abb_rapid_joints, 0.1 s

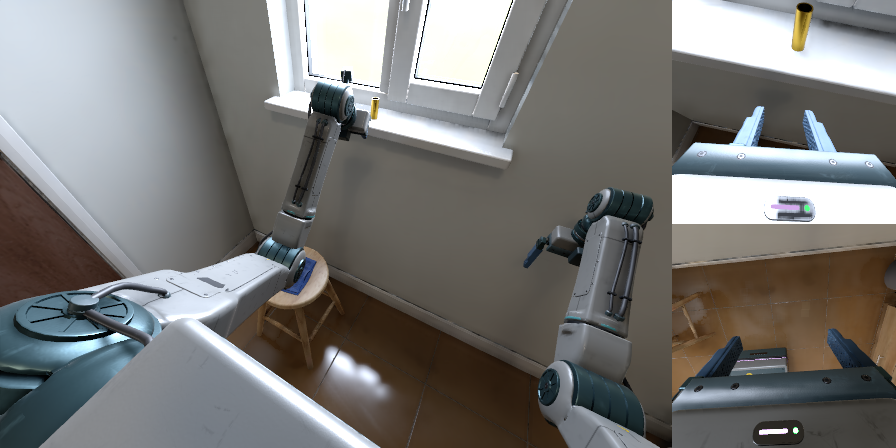R joints 48 0 68 0 -116 0, 725 -239 784, 0 0 -100, 0 -100 0, 110. L joints 46 13 98 6 -95 6, 758 347 994, 75 11 -65, 14 -99 -1, 50. Torso joints 615. Camera 126 42 1329, 62 35 -70, 50 -87 0
T_ROB_R: MoveAbsJ [48.1,-0.1,67.7,-0.1,-115.6,0.0], vmax, fine, tool0;
T_ROB_R: g_MoveTo 110.0;
T_ROB_L: MoveAbsJ [46.2,12.7,98.3,6.3,-95.4,6.2], vmax, fine, tool0;
T_ROB_L: g_MoveTo 49.9;
Set_torso [615.2];

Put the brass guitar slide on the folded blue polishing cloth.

T_ROB_L: MoveAbsJ [55.2,10.6,88.2,4.7,-93.7,4.2], vmax, fine, tool0;
